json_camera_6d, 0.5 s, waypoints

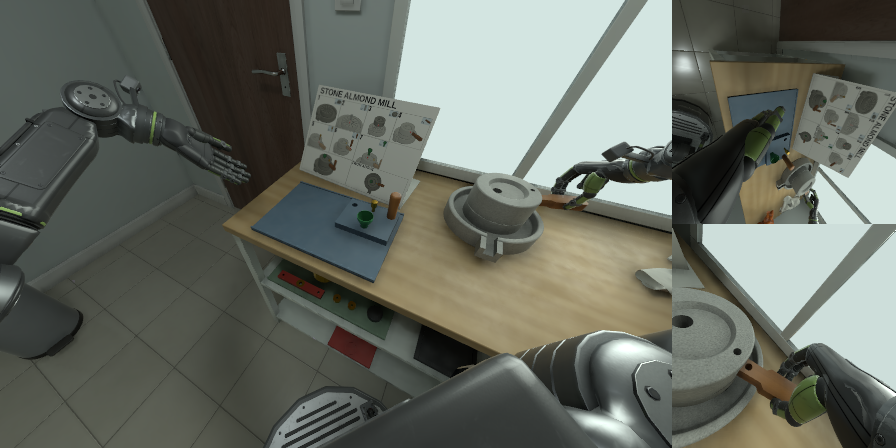R 587 -64 577, -6 68 73, 14 -72 68, 28, tips 15 25 124, 23 68 125, 6 68 125, -10 42 56, -22 42 51. L -210 -189 492, 96 -23 16, 3 -49 -87, 30, tips 56 -104 75, 27 -144 97, 4 -154 102, -18 -145 97, -40 -124 85. Base. Camera 477, 0 -70 -71
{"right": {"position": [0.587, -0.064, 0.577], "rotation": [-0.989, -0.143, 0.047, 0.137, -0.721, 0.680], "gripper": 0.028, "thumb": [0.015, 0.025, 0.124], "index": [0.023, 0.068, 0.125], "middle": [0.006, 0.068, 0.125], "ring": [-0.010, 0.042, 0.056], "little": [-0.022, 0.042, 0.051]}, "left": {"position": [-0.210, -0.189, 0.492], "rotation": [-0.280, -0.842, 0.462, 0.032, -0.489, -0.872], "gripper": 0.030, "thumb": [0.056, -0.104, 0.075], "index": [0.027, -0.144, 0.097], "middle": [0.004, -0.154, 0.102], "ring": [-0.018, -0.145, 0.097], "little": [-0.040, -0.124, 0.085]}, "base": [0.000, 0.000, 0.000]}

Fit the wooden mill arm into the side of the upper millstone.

{"right": {"position": [0.574, -0.066, 0.578], "rotation": [-0.989, -0.143, 0.047, 0.137, -0.721, 0.679], "gripper": 0.013, "thumb": [0.017, 0.049, 0.116], "index": [0.022, 0.054, 0.121], "middle": [0.005, 0.056, 0.120], "ring": [-0.011, 0.042, 0.056], "little": [-0.021, 0.041, 0.052]}, "left": {"position": [-0.210, -0.189, 0.492], "rotation": [-0.280, -0.842, 0.462, 0.032, -0.489, -0.872], "gripper": 0.030, "thumb": [0.056, -0.104, 0.074], "index": [0.026, -0.143, 0.097], "middle": [0.004, -0.154, 0.102], "ring": [-0.018, -0.145, 0.097], "little": [-0.040, -0.124, 0.084]}, "base": [0.000, 0.000, 0.000]}
